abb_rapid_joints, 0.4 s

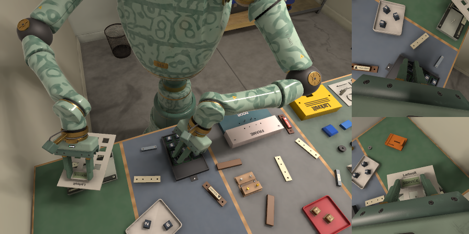R joints 70 23 -89 80 58 -64 -106, 604 -79 119, 58 15 -80, 25 -97 0, 52. L joints 34 51 -58 118 54 -69 -131, 438 177 94, 48 -29 -83, -53 -85 0, 15. Torso joints 445. Base. Camera 704 267 738, -53 -20 -83, -35 94 0
T_ROB_R: MoveAbsJ [70.4,22.9,-89.1,79.8,57.8,-64.2,-106.0], vmax, fine, tool0;
T_ROB_R: g_MoveTo 52.3;
T_ROB_L: MoveAbsJ [33.7,50.7,-58.4,118.0,54.5,-69.5,-130.9], vmax, fine, tool0;
T_ROB_L: g_MoveTo 15.3;
Set_torso [445.2];
Set_base [0.0,0.0,0.0];

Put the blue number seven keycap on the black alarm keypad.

T_ROB_R: MoveAbsJ [70.4,22.9,-89.1,79.9,57.9,-64.3,-106.0], vmax, fine, tool0;
T_ROB_R: g_MoveTo 42.3;
T_ROB_L: MoveAbsJ [24.8,63.5,-62.6,128.1,49.1,-52.1,-147.4], vmax, fine, tool0;
T_ROB_L: g_MoveTo 9.6;
